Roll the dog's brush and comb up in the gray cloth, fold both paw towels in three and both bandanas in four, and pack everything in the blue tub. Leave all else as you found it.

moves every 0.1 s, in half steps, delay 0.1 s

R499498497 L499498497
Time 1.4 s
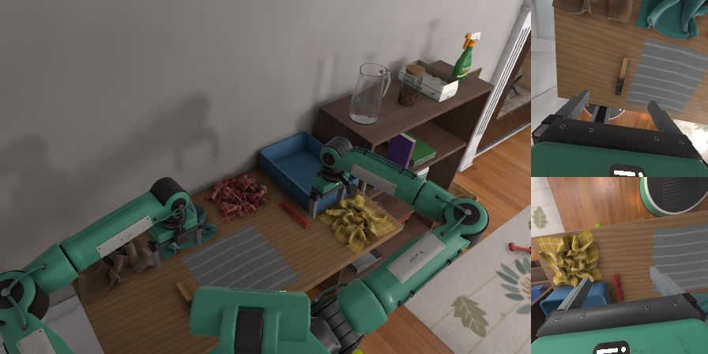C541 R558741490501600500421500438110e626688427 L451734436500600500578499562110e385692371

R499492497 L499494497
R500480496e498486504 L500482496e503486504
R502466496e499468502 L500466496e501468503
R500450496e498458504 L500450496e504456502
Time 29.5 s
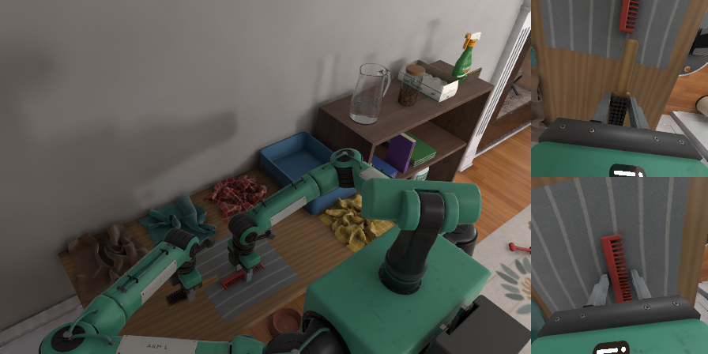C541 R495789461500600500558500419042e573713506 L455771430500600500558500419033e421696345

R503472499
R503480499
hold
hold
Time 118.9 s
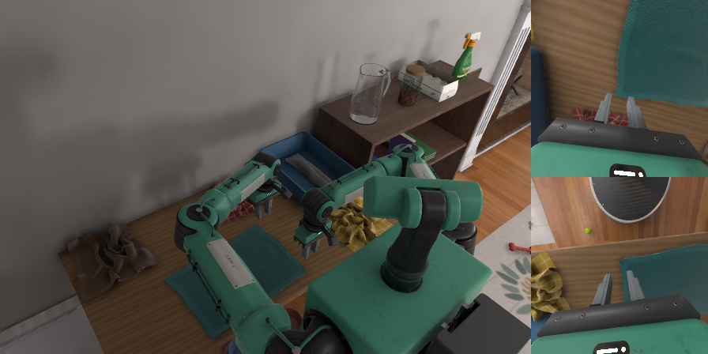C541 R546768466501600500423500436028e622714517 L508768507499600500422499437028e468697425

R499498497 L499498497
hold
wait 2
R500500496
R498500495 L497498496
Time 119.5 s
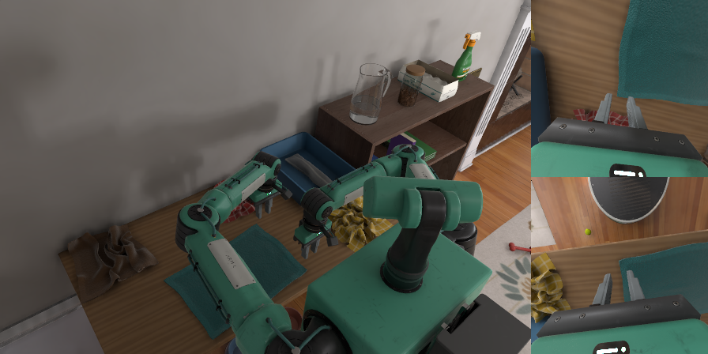C541 R546769466501600500422500438028e622715517 L508768508499600500421500438028e468697425

hold
hold
hold
R496510500499500502500 L498510499
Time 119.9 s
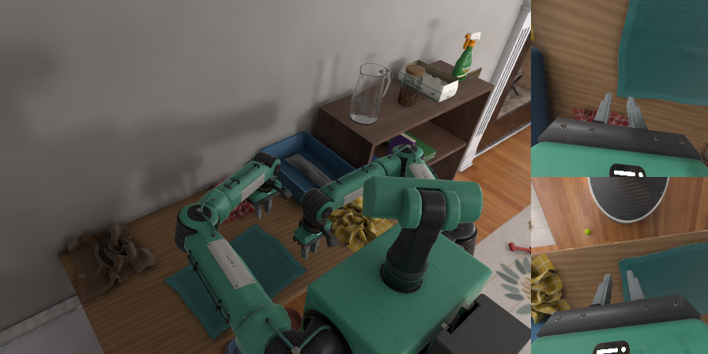C541 R545769466501600500422500438028e622715517 L508769508499600500421500438028e468697425

R491524504498498504500 L497522501497498501500
R486538511498498504500 L496538503496498503500
R484548514497498505500 L495546504496496503500
R484550510497498505500 L494548504495496504500
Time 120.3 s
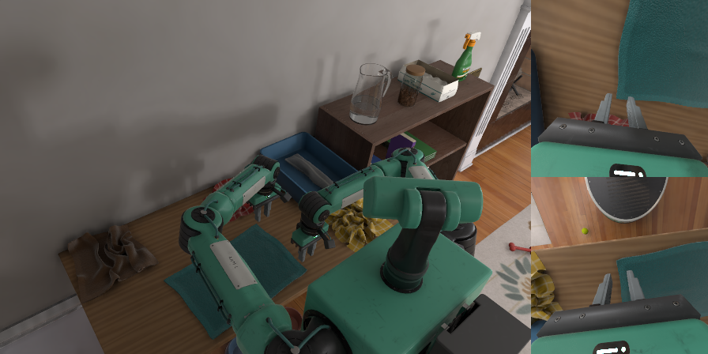C541 R543775468499600498422498437028e623717516 L508775509498600498422498437028e470700426

R487544507497498505500 L494542504497496505500
R492536503497496505500 L496538500498498504500
R495532502 L497532496499498502500
R496526498e503508499 L500526496e512514506
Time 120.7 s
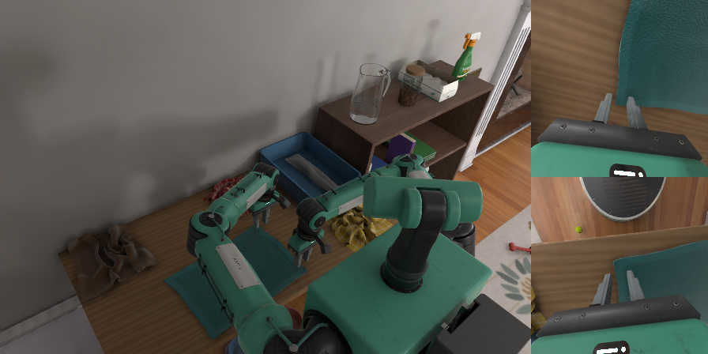C541 R541784469495600496424493435028e625722515 L506784510496600496424494436028e474706428

R497522496501500503500e500504500 L499520497
R499514497e503504499 L498512499
R501506498 L501506498
hold
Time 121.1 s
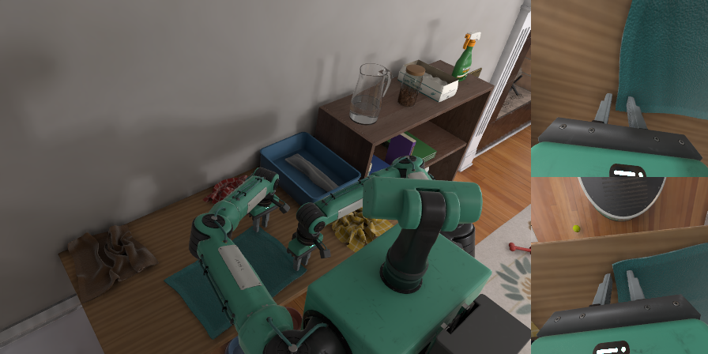C541 R541789470494600496424493435028e625724514 L506788510496600495424494435028e475708429

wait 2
R499500497 L499500497
R499502497 L499502497
R499504497 L500504496
R499504497 L500504496
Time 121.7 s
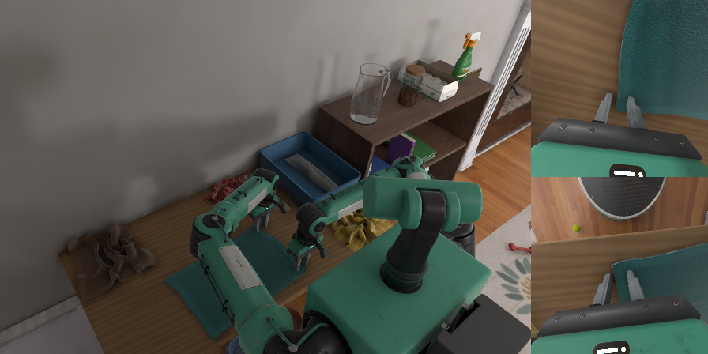C541 R541789470494600496424493435028e625724514 L506789510496600496424494435028e475709429

R499504497 L497504496
R499504497 L499504497
hold
R499504497
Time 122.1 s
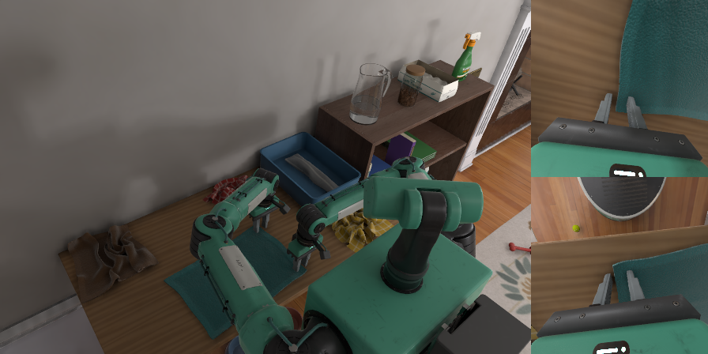C541 R541790470494600496424493435028e625725514 L506789510495600496424494435028e475709429

R497504496500500500496 L498506495500500500496
R496504494 L496504494
R496502494501500498496 L495504493500500500492
R496502494
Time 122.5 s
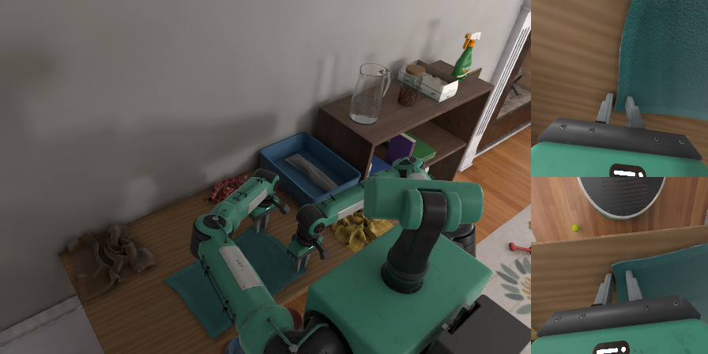C541 R540790469494600496424492435024e625725514 L506789509495600496424493435024e475709429

R496504495500500500494 L495504493500500500494
R496504495
R496504494500500500495 L495504493500500500496
R496502494 L495504493
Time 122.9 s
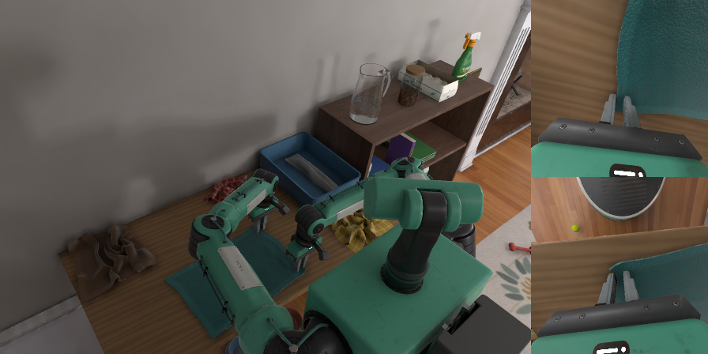C541 R540790469494600496424492435016e624725514 L506789509495600495424493435015e474709428

R496502494498500499495 L493504492500500500496
R495504493
R495504493501500498497 L494506495500500500497
L494504495
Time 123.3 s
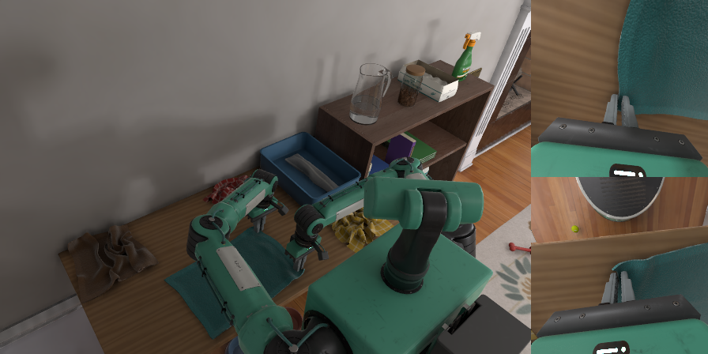C541 R539790468494600495424492435008e623725514 L505789508495600496424493435009e473709428

R497508496 L492506494
R500506496
R500504496
L496504495500500500490
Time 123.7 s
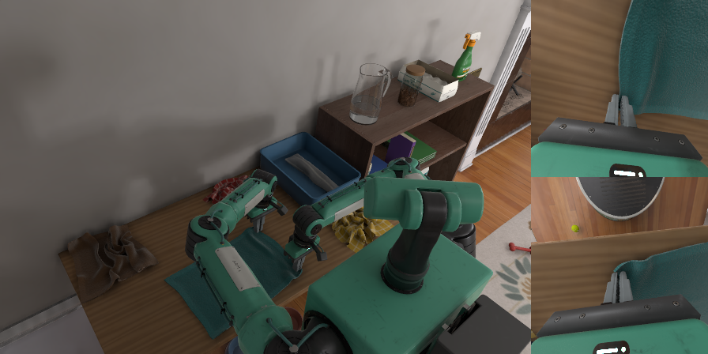C541 R538789468494600496424493435003e622725514 L505789508495600496424493435005e472708427

hold
hold
L499506497
hold
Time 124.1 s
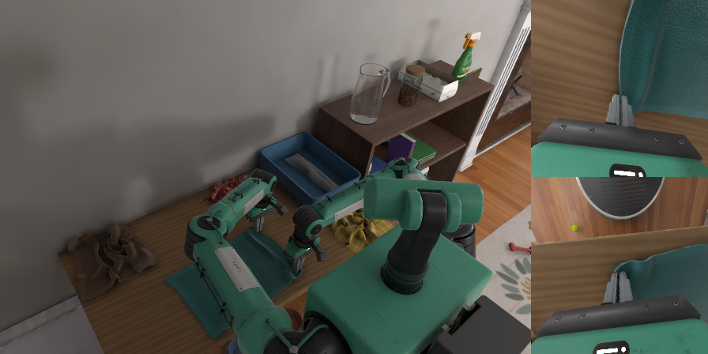C541 R538789467494600496424493435003e621726514 L504788507495600496424493435003e472708427

L499506497
L501504498
R501502498
hold
R501504498
hold
L498504499
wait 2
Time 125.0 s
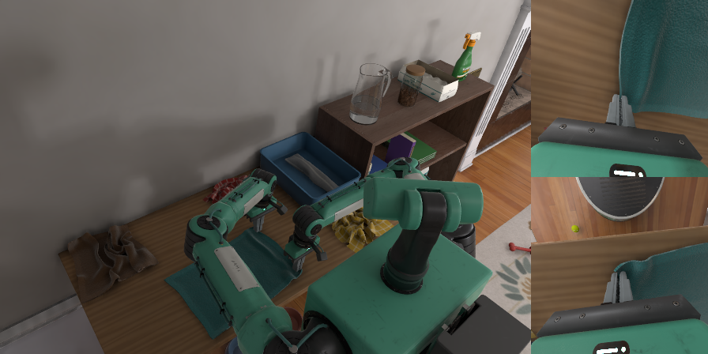C541 R538789467494600496424493435003e622726514 L504788507495600496424493435002e472708427

L501504498
R501506498
hold
R502504496
hold
R501504498
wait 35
R498498495 L497496496
R496490494 L494488495
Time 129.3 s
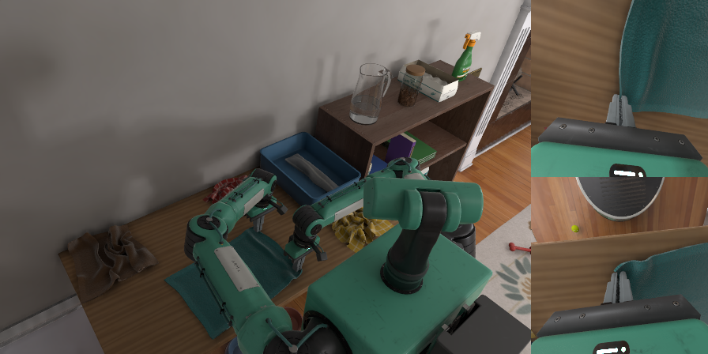C541 R538789467494600496424493435003e622726514 L504788508495600496424493435002e472708427

R492476489 L489476490
R489466487 L487464486
R484462483499502497500 L484460483501500498500
R482464482502500496500 L481464484502500496500
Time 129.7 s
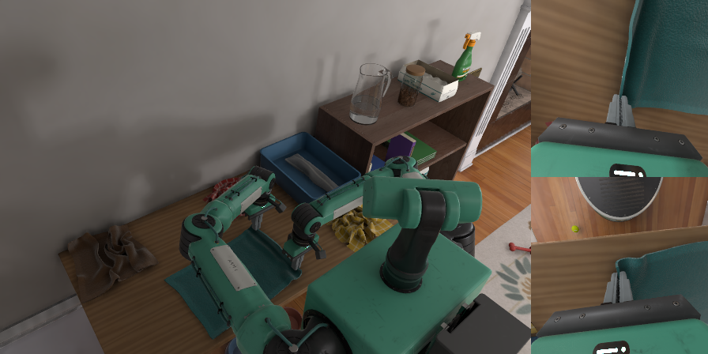C541 R537786467494600496424493435003e619724514 L503784507495600496424494435002e469705426

R481466481503500495500 L480466483503500495500
R481468481505500496500 L478468482505500496500
R480470478505500496500 L477470479505500496500
R479472476505500494500 L475472478505500496500e467482476
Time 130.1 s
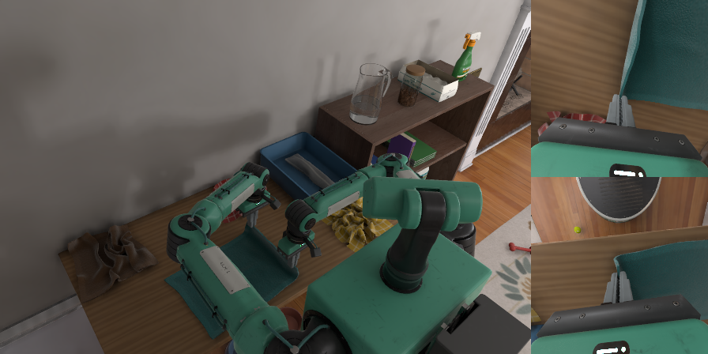C541 R533779463497600497424496435003e611722515 L499777503498600497424497435002e462702421

R476476476505500491500 L475476478505500494500
R476480476506500492500 L473480477506500492500
R474484476507500490500 L473484477507500490500
R474482476508500488500 L472482476508500488500
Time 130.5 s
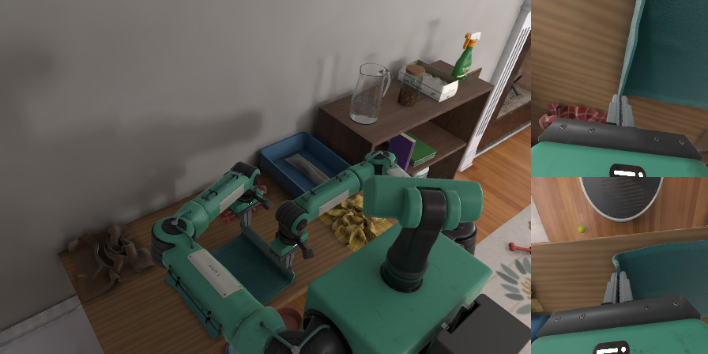C541 R528773458502600502424503435003e599719513 L493771499502600502424503435002e454698415

R473484475508500488500 L471484474510500489500
R473486473510500489500e431482485 L471486474510500489500
R473490473510500489500e430468484 L473490475508500488500e465506455
R473492475510500489500e430460480 L472492476508500488500
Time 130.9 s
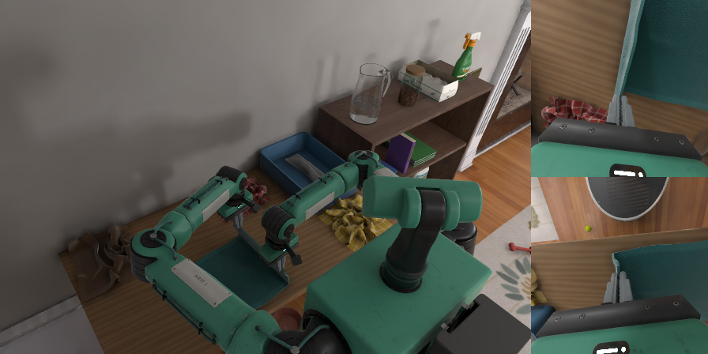C541 R522770453510599508424513436003e585717510 L487768494510599508424513436002e444699405

R473496475508500488500e435462478 L472496476511500488500
R473500473508500488500e435466473 L472502476511500488500
R473504473509500487500e431466467 L470504476511500488500
R473506475511500488500e433474463 L472506476511500488500
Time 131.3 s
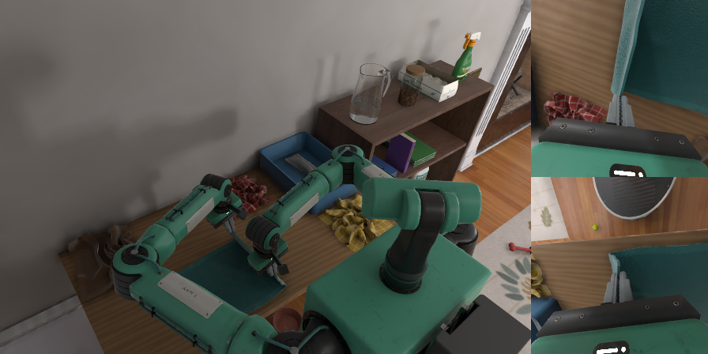C541 R516770448518597515426523437003e571709505 L481768489519597515426524437002e437701395

R474510476510500489500e437474461 L472510476511500488500
R476512476508500488500e441472461 L473512477510500489500
R478512477508500488500e446474461 L475510478510500489500
R478514477508500488500e446482456 L477514479510500489500
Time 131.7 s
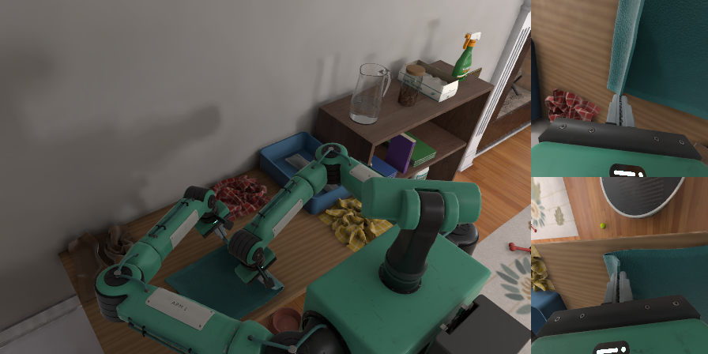C541 R510772443527594522428535439003e557702497 L475770484527594522428535439002e431705384

R478516477509500491500e449480456 L476516481510498489500
R480520478506500492500e458494460 L479522480507500490500
R481524481506500492500e465512464 L481524481507500490500
R484526483506500492500e466522462 L481526484506500492500
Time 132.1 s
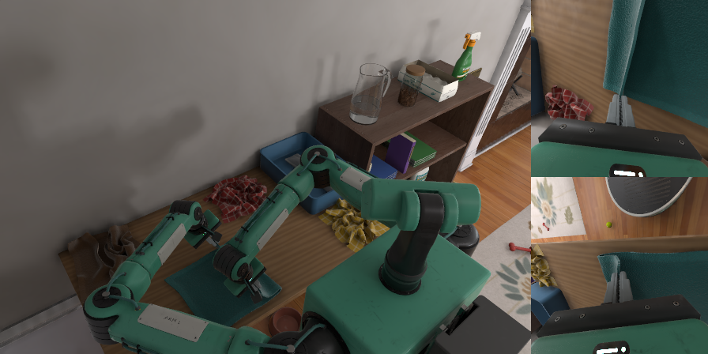C541 R505776439533590528431544442003e547698488 L470774479534590528431544442002e428710375

R484528483506500492500e469522464 L482528486508500493500
R486530484505500494500e473522466 L485530486508500493500
R486532484505500496500 L485530486505500494500
R488530485502500496500 L486528488505498496500
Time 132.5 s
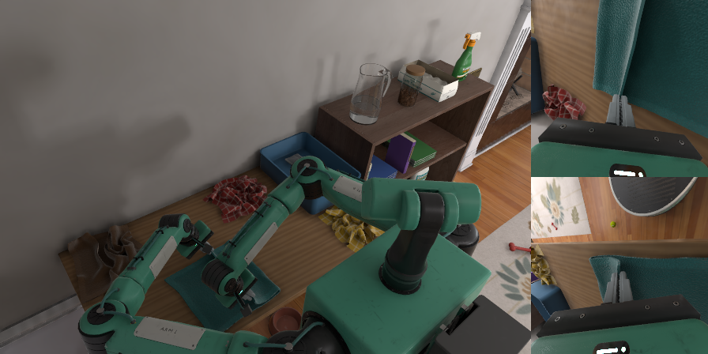C541 R501782435539586532434550444003e540702480 L466780476539586532434550444002e427715368

R494526490502500496500 L491524491
R496516494 L496514495
L501506498
hold
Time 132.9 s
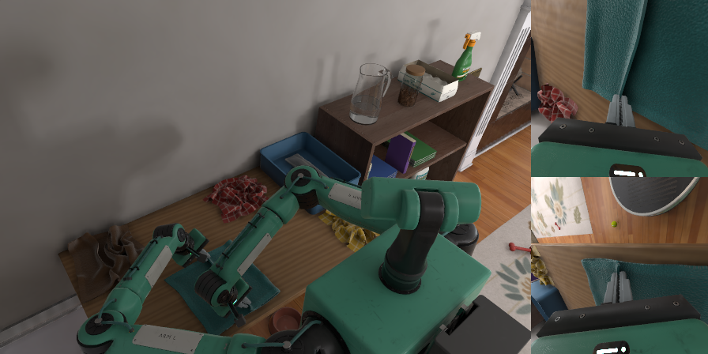C541 R498787433541585534435553445003e537706475 L463786474540585534436553445002e427719365

hold
hold
R504500497500500500512 L500498500501500498513
hold
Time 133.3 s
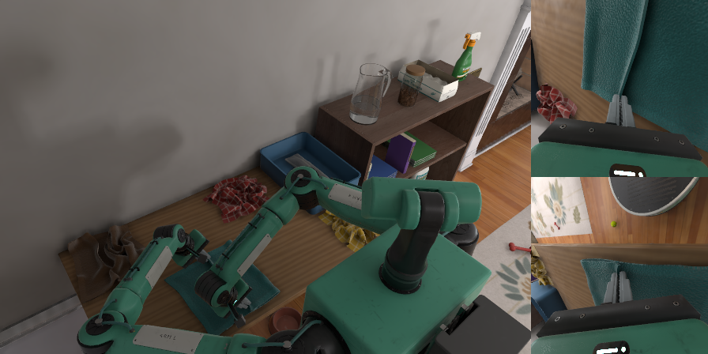C541 R498787433541585534435553445003e537706475 L463786474540585534436553445002e427719365

hold
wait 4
L504498500
L506498501
hold
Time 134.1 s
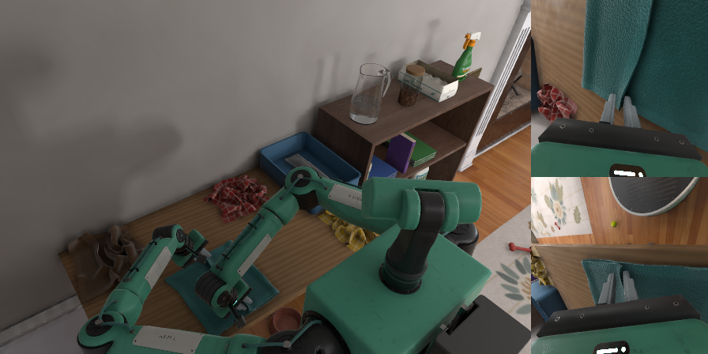C541 R498787433541585534435553445015e537706475 L463786474541584534436554445015e427719365

hold
hold
R501500498 L501496498499500502500
R497498496499500502500 L497496496498500504500
R490494493496498503500 L491492491498500504500
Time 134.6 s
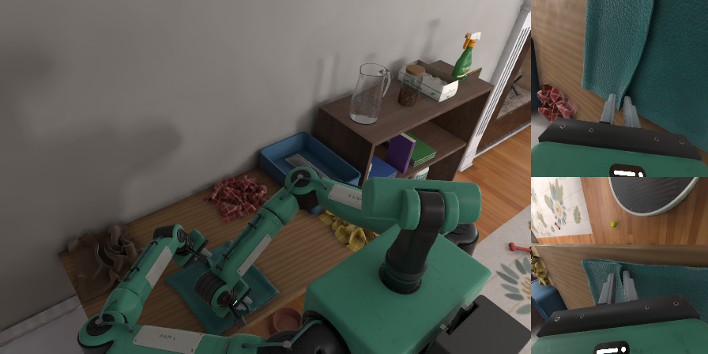C541 R498787433541585534435553445015e537706475 L463786474541585534436553445015e427719365

R484490487495498504500 L486490484497500505500
R478486482493500510500 L480484478495500509500
R473480477491500513509 L474480476491500513509
R471474474487500516500 L469472473486500518500
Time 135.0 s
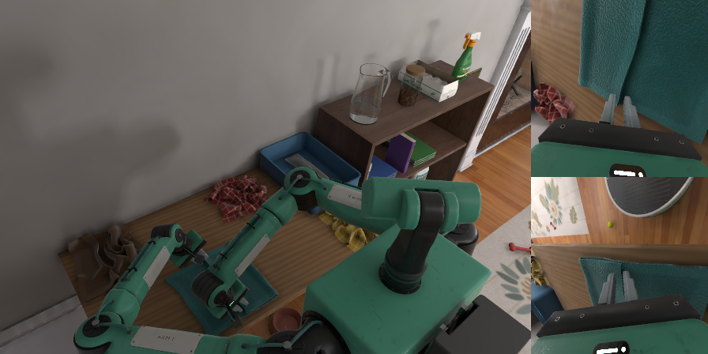C541 R494786430537587531434549443015e536706474 L460784471537587532434549444015e426717363

R465468467483500520504 L463470467483502520513
R460474464482500522500e501490503 L457474465482500522500e493458501
R458482463482500522500 L458484463482500522500e495462504
R457492462483500520500 L459492461482500522500
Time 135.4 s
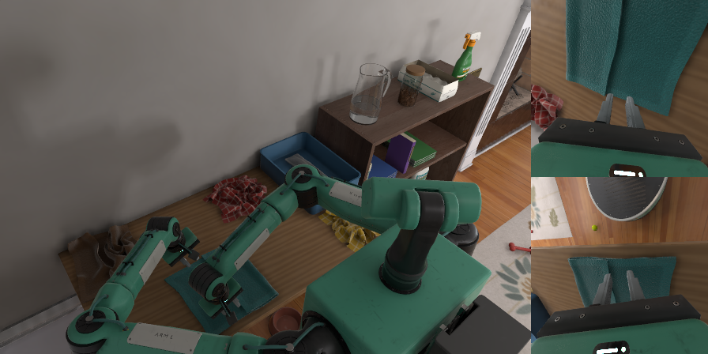C541 R487780424525594521428533439028e536704475 L452779464525594522428533439028e424709362

R457498462483500520500 L457498462483500520500
R458502460485500521500 L456504459483500520500
R459502461485500521500 L458504460483500520500
R469502468487500516500 L469504468487500516500
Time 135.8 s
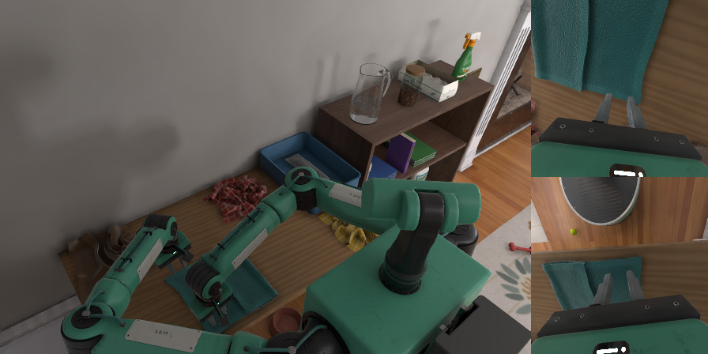C541 R477780415511599509425514436028e536706473 L442779456510599510425514436028e423704361

R481502481490500511500 L481502481492500512500
R491500491 L491500491
R499500497498500504500
R503498499
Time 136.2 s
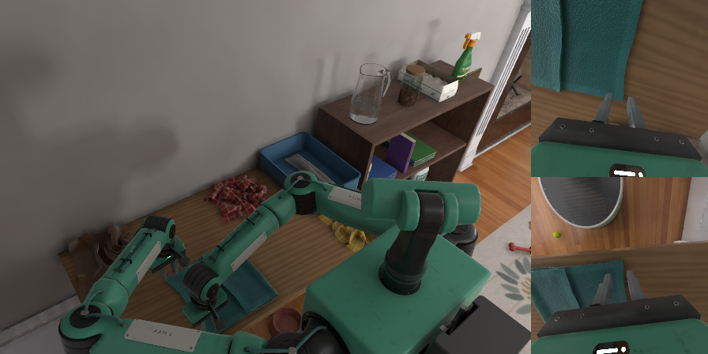C541 R472781411503600502424504435028e536709473 L437779451502600503424503435028e423702360

hold
hold
hold
R504498502
R505498503
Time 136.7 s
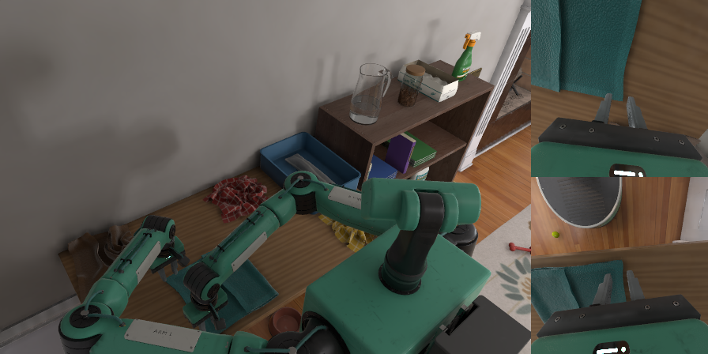C541 R472781410502600502424503435028e536709473 L437780451502600503424503435028e423702360

hold
hold
hold
R502502501 L503502499
R500506500 L503506499
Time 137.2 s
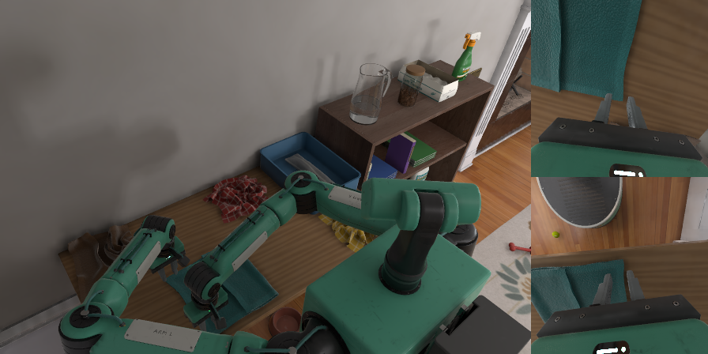C541 R472781411502600502424503435028e536709473 L437780451502600503424503435028e423702360

R500514500501500498500 L504514500498500499500
R500518500 L504518500e502504505
R502520501 L505520498501500498500
R501518503503500499500 L505518498
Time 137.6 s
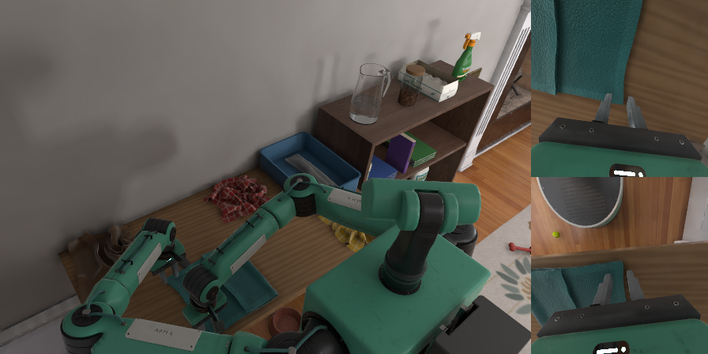C541 R472784411503600502424504435028e536711472 L437783451503600502424503435028e423703361

R501518503 L505520498
R500518500 L504520500
R501514498 L504514500501500498500
R502508501500500500500e499500497 L504506500
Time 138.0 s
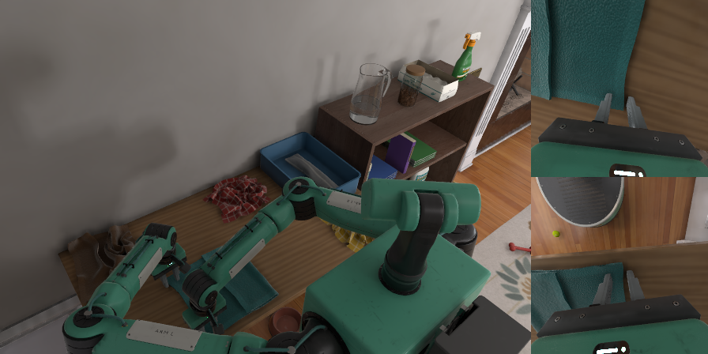C541 R471788411504600503424505435028e535713471 L438788451503600503424504435028e423706361

R502502501 L503502499
hold
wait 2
R503500499
R503502499 L503500499
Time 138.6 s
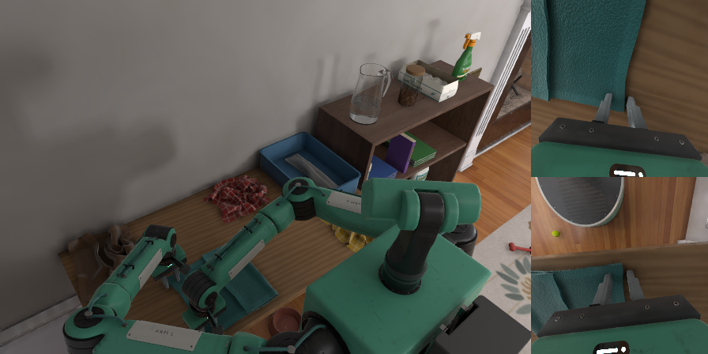C541 R471789412504600503424505435028e535713471 L438789451504600503424505435028e423706361

R503502499 L503504499
R503502499 L503506499
R503504499 L503506499
hold
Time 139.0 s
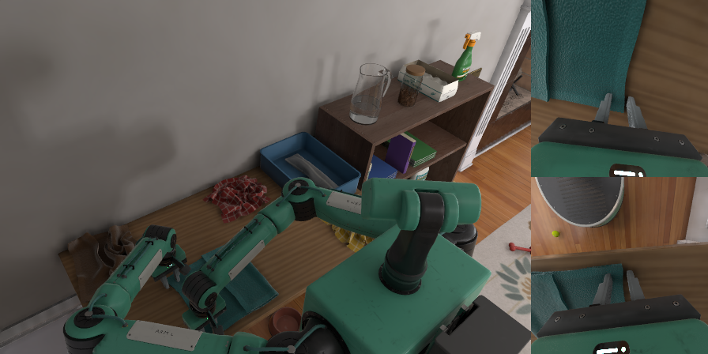C541 R471790411504600504424505435028e535713471 L438789451504600503424505435028e423707361

hold
hold
R504504502500500500496 L503504499499500502494
R505504503 L504504500
